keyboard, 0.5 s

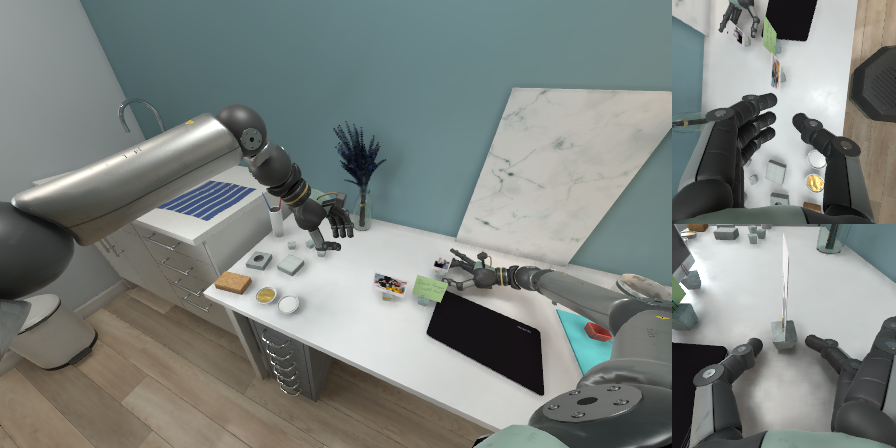R 413 626 574, -80 40 45, 45 -9 89, 50, tips 0 -35 145, 23 103 129, 0 33 146, -23 99 132. L 6 340 424, 54 83 12, -36 36 -86, 18, tips 0 19 145, 23 -17 146, 0 -17 146, -23 -17 146. Camera 652, 0 57 82, 100 0 0

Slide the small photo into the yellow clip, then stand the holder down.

R> d42 r41 s25 L> x1
